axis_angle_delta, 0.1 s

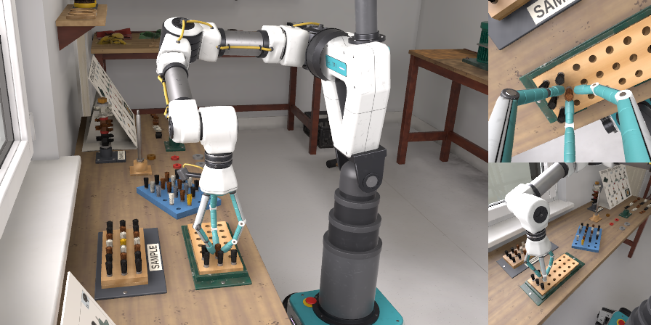R 429 156 54, 0 0 -100, -88 -47 0, 17, tips 0 -16 199, 13 7 199, -12 7 199. Base. Camera 690 1234 700, -26 -89 -37, -96 27 2

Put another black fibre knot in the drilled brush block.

position: 0.0 0.0 0.0; gripper: 2.0; thumb: 0.0 0.0 0.0; index: 0.1 0.0 0.0; middle: -0.2 0.1 0.0
base: 0.0 0.0 0.0
